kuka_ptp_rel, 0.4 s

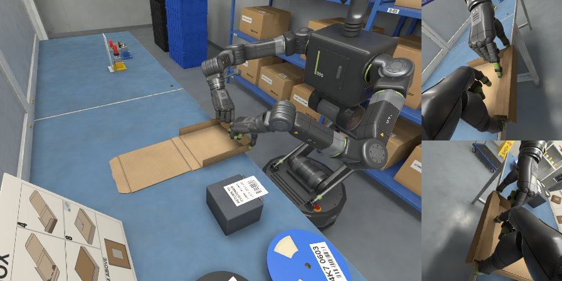R joints 86 28 -70 75 -79 70 136, 574 -50 836, 0 4 -100, 8 100 4, 66, tips 16 -8 124, 14 103 125, 6 44 72, -10 40 64, -22 39 58. L joints 64 26 -39 87 75 -73 -22, 584 69 836, 2 -20 -98, -47 86 -18, 52, tips 12 0 124, 15 -90 125, 6 -44 73, -10 -40 65, -21 -39 58. Torso joints 179. Base. Camera 1010 630 1386, -37 -69 -62, -89 46 2

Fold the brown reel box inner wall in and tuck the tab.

R: GRIP(62.5)
L: PTP_REL {A1 -3.20, A2 1.24, A3 3.80, A4 -1.56, A5 12.64, A6 2.01, A7 -18.61}
L: GRIP(47.8)
L: SET_middle({middle_x 0.0, middle_y 0.0, middle_z -1.3})
